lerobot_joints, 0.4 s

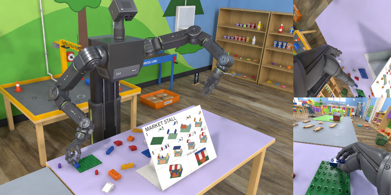R joints -42 23 5 116 -34 -67 142, 261 -443 27, 56 -18 -81, -24 -97 5, 9, tips 10 29 103, 26 47 104, 6 54 106, -8 34 49, -16 29 51. L joints 122 50 -146 79 141 -81 120, 496 311 301, 2 -80 -60, 53 -50 69, 81, tips 13 10 103, 18 -89 104, 3 -90 105, -11 -90 102, -24 -88 86. Torso joints 773. Base. Camera 1355 -1003 865, -67 64 -37, 68 73 3
{"right_j1.pos": -42.1, "right_j2.pos": 23.2, "right_j3.pos": 5.1, "right_j4.pos": 115.7, "right_j5.pos": -33.7, "right_j6.pos": -66.7, "right_j7.pos": 141.6, "right_grip.pos": 11, "right_thumb_x.pos": 10.0, "right_thumb_y.pos": 29.0, "right_thumb_z.pos": 103.1, "right_index_x.pos": 25.7, "right_index_y.pos": 47.1, "right_index_z.pos": 104.0, "right_middle_x.pos": 6.0, "right_middle_y.pos": 54.0, "right_middle_z.pos": 106.0, "right_ring_x.pos": -8.3, "right_ring_y.pos": 33.9, "right_ring_z.pos": 49.5, "right_little_x.pos": -16.4, "right_little_y.pos": 29.0, "right_little_z.pos": 50.6, "left_j1.pos": 121.9, "left_j2.pos": 50.0, "left_j3.pos": -145.7, "left_j4.pos": 79.0, "left_j5.pos": 141.3, "left_j6.pos": -80.8, "left_j7.pos": 120.0, "left_grip.pos": 100, "left_thumb_x.pos": 12.6, "left_thumb_y.pos": 10.3, "left_thumb_z.pos": 103.3, "left_index_x.pos": 17.7, "left_index_y.pos": -89.0, "left_index_z.pos": 104.3, "left_middle_x.pos": 3.4, "left_middle_y.pos": -89.5, "left_middle_z.pos": 105.2, "left_ring_x.pos": -10.5, "left_ring_y.pos": -90.1, "left_ring_z.pos": 102.1, "left_little_x.pos": -23.6, "left_little_y.pos": -87.9, "left_little_z.pos": 85.7, "t1.pos": 773.2, "forward.pos": 0.0, "left.pos": 0.0, "turn_left.pos": 0.0}

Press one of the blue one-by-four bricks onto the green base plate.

{"right_j1.pos": -46.9, "right_j2.pos": 24.0, "right_j3.pos": 8.4, "right_j4.pos": 124.1, "right_j5.pos": -30.3, "right_j6.pos": -66.2, "right_j7.pos": 135.0, "right_grip.pos": 24, "right_thumb_x.pos": 10.7, "right_thumb_y.pos": 22.4, "right_thumb_z.pos": 103.3, "right_index_x.pos": 25.6, "right_index_y.pos": 55.0, "right_index_z.pos": 103.8, "right_middle_x.pos": 6.2, "right_middle_y.pos": 60.0, "right_middle_z.pos": 105.1, "right_ring_x.pos": -8.3, "right_ring_y.pos": 33.9, "right_ring_z.pos": 51.5, "right_little_x.pos": -16.6, "right_little_y.pos": 29.2, "right_little_z.pos": 50.8, "left_j1.pos": 122.0, "left_j2.pos": 50.2, "left_j3.pos": -145.8, "left_j4.pos": 79.2, "left_j5.pos": 141.2, "left_j6.pos": -80.7, "left_j7.pos": 120.1, "left_grip.pos": 100, "left_thumb_x.pos": 12.6, "left_thumb_y.pos": 10.3, "left_thumb_z.pos": 103.3, "left_index_x.pos": 17.8, "left_index_y.pos": -89.0, "left_index_z.pos": 104.3, "left_middle_x.pos": 3.4, "left_middle_y.pos": -89.5, "left_middle_z.pos": 105.3, "left_ring_x.pos": -10.6, "left_ring_y.pos": -90.1, "left_ring_z.pos": 102.1, "left_little_x.pos": -23.6, "left_little_y.pos": -87.9, "left_little_z.pos": 85.7, "t1.pos": 773.3, "forward.pos": 0.0, "left.pos": 0.0, "turn_left.pos": 0.0}
